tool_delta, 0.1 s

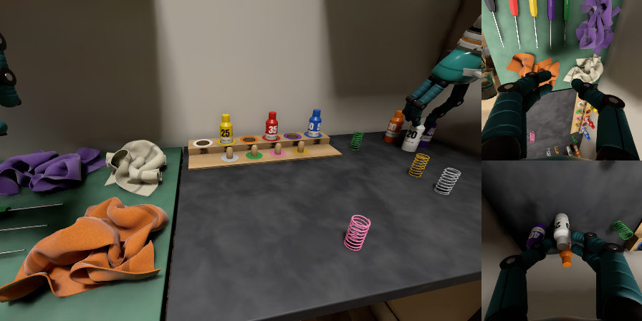R 426 148 482, -4 96 27, -99 -1 -14, 28, tips 0 -23 146, 12 22 147, -12 22 147. L -239 51 201, -6 94 34, -17 -34 92, 30, tips 0 24 145, 12 -24 146, -12 -23 146. Base. Head -14 29. Camera 234, 0 48 88, 100 0 0

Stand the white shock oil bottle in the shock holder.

R500500500500500500493t500506500i500495500m500495500 L500500500500500500499t500500500i500500500m500500500 B500500500
